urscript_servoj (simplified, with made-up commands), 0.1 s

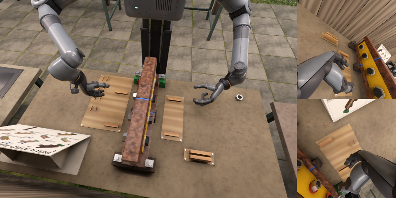R joints 33 68 -45 111 93 -85 113, 452 -197 173, -39 76 -52, 6 -54 -84, 57, tips 17 10 123, 27 83 124, 6 84 124, -13 40 66. L joints -29 51 3 110 118 -49 11, 377 271 128, -7 -96 -26, -94 -2 35, 53, tips 17 -12 124, 27 -82 125, 6 -82 124, -13 -40 67. Torso joints 757. Base. Camera 840 87 795, -51 -8 -86, -15 99 0
right: servoj([0.5720, 1.1843, -0.7868, 1.9363, 1.6294, -1.4823, 1.9728])
right: rq_move(103)
right: set_thumb([0.017, 0.010, 0.123])
right: set_index([0.027, 0.083, 0.124])
right: set_middle([0.006, 0.084, 0.124])
right: set_ring([-0.013, 0.040, 0.066])
left: servoj([-0.5082, 0.8941, 0.0443, 1.9149, 2.0570, -0.8552, 0.1968])
left: rq_move(114)
left: set_thumb([0.017, -0.012, 0.124])
left: set_index([0.027, -0.082, 0.125])
left: set_middle([0.006, -0.082, 0.124])
left: set_ring([-0.013, -0.040, 0.067])
set_torso([0.757])
set_base([0.000, 0.000, 0.0000])

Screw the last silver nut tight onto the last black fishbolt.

right: servoj([0.5922, 1.2570, -0.8127, 2.0603, 1.4375, -1.4689, 1.8920])
right: rq_move(102)
right: set_index([0.027, 0.084, 0.124])
right: set_ring([-0.013, 0.041, 0.066])
left: servoj([-0.5638, 0.9367, 0.1521, 1.8732, 2.0526, -0.9406, 0.0909])
left: set_thumb([0.016, -0.012, 0.124])
left: set_middle([0.006, -0.082, 0.125])
